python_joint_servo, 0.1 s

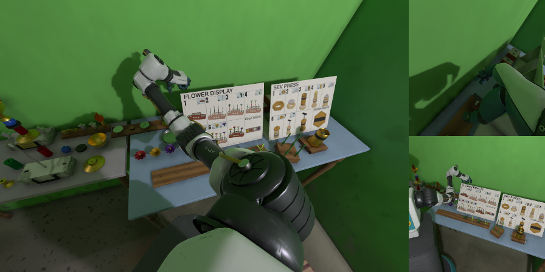R joints 49 26 69 -28 -101 91, 545 -582 220, 26 -22 -94, -36 -93 11, 70, tips 15 4 124, 24 89 126, 6 90 125, -10 40 66, -21 39 60. Torso joints 324. Base. Head -56 47. Camera 71 -87 642, 34 -55 -76, -83 -56 4
arm.servo_j([0.849, 0.448, 1.200, -0.494, -1.758, 1.581])
arm.gripper.move(0.070)
arm.move_thumb(0.015, 0.004, 0.124)
arm.move_index(0.024, 0.089, 0.126)
arm.move_middle(0.006, 0.090, 0.125)
arm.move_ring(-0.010, 0.040, 0.066)
arm.move_little(-0.021, 0.039, 0.060)
torso.move(0.324)
base.move(0.000, 0.000, 0.000)
head.move(-0.979, 0.821)

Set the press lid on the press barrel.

arm.servo_j([0.825, 0.377, 1.129, -0.498, -1.684, 1.519])
arm.move_thumb(0.015, 0.003, 0.124)
arm.move_index(0.024, 0.090, 0.126)
arm.move_middle(0.006, 0.089, 0.125)
arm.move_little(-0.021, 0.039, 0.059)
